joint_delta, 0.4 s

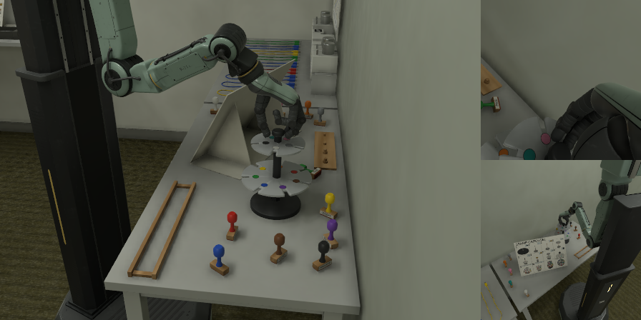R joints -2 -1 118 19 -86 -29, 522 100 226, 0 -1 -100, 82 57 0, 34, tips 19 30 148, 30 83 150, 9 83 150, -13 48 80. Torso joints 825. Base. Camera 1007 -879 728, -46 75 -47, 86 52 0

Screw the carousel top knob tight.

R556599379678334157501t500500500i500499500m500501500r500500500 B500500500
